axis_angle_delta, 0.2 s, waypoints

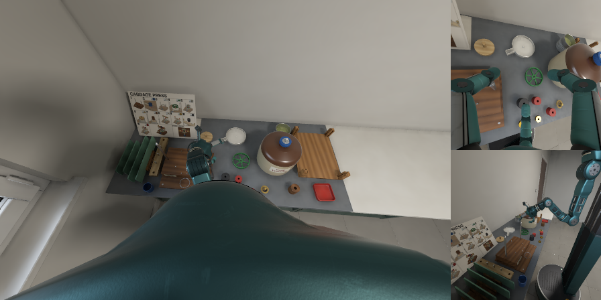R 469 8 268, 52 -45 -73, -66 -75 0, 90, tips 0 -58 153, 44 25 153, -44 26 153. Base. Camera 96 -7 891, 49 -6 -87, -11 -99 0

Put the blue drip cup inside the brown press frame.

position: 1.4 3.9 1.0; rotation: 0.84 0.31 0.45 10.0; gripper: 7.8; thumb: 0.0 0.8 0.0; index: -0.4 -0.2 0.0; middle: 0.4 -0.2 0.0
